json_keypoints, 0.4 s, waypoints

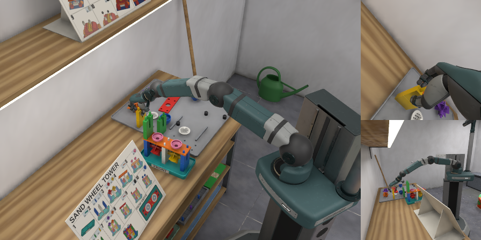R 344 -737 108, -9 -13 -99, 50 -86 7, 32, tips 15 23 124, 21 70 125, 4 70 125. Base. Camera 897 616 1332, -38 -65 -66, -88 48 3
{"arm": {"points": [354.7, -721.5, 226.7, 331.3, -714.6, 106.4, 357.4, -759.5, 110.0], "thumb": [15.4, 23.2, 124.4], "index": [20.9, 70.1, 125.3], "middle": [4.3, 70.4, 125.0]}, "base": [0.0, 0.0, 0.000]}

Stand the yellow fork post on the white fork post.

{"arm": {"points": [354.5, -722.3, 226.7, 333.9, -718.9, 106.6, 355.0, -755.4, 109.5], "thumb": [15.4, 28.2, 124.4], "index": [20.9, 65.1, 125.3], "middle": [4.3, 66.4, 125.0]}, "base": [0.9, 0.0, 0.000]}
